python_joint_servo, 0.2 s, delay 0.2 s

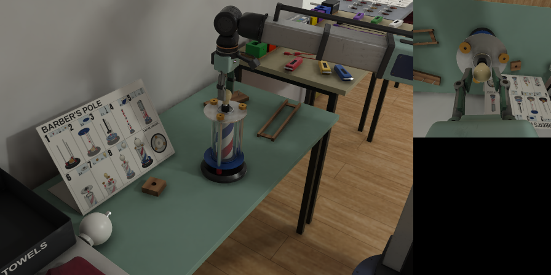R joints 71 97 140 140 0 -97 -166, 290 -694 304, 0 0 -100, 100 9 0, 42. Torso joints 695. Base. Camera 1225 -81 893, -67 -49 -56, -59 80 0
arm.servo_j([1.238, 1.688, 0.140, 0.140, 0.000, -1.688, -2.903])
arm.gripper.move(0.042)
torso.move(0.695)
base.move(0.000, 0.000, 0.000)

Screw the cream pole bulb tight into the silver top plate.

arm.servo_j([1.239, 1.687, 0.140, 0.140, 0.000, -1.687, -2.603])
arm.gripper.move(0.031)
